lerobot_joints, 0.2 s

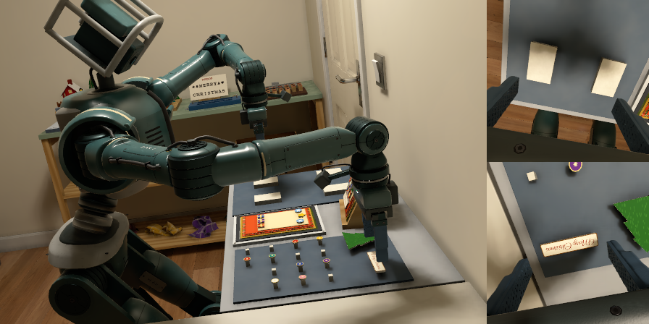R joints 91 49 -92 65 -88 89 16, 564 -381 57, 1 1 -100, 0 100 1, 88. L joints 116 37 -106 117 -71 81 -104, 375 116 122, -1 0 -100, 0 -100 0, 110. Torso joints 292. Base. Camera 388 -1293 535, -5 95 -30, 99 0 -15
{"right_j1.pos": 91.3, "right_j2.pos": 48.8, "right_j3.pos": -91.8, "right_j4.pos": 65.3, "right_j5.pos": -88.4, "right_j6.pos": 89.1, "right_j7.pos": 16.4, "right_grip.pos": 80, "left_j1.pos": 116.3, "left_j2.pos": 36.8, "left_j3.pos": -106.4, "left_j4.pos": 117.1, "left_j5.pos": -70.9, "left_j6.pos": 80.8, "left_j7.pos": -104.4, "left_grip.pos": 100, "t1.pos": 292.0, "forward.pos": 0.0, "left.pos": 0.0, "turn_left.pos": 0.0}

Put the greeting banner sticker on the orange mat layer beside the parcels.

{"right_j1.pos": 90.6, "right_j2.pos": 48.8, "right_j3.pos": -91.9, "right_j4.pos": 65.5, "right_j5.pos": -88.5, "right_j6.pos": 88.3, "right_j7.pos": 16.4, "right_grip.pos": 80, "left_j1.pos": 116.3, "left_j2.pos": 36.7, "left_j3.pos": -106.4, "left_j4.pos": 117.1, "left_j5.pos": -70.9, "left_j6.pos": 80.8, "left_j7.pos": -104.4, "left_grip.pos": 100, "t1.pos": 292.0, "forward.pos": -0.1, "left.pos": 0.2, "turn_left.pos": 0.0}
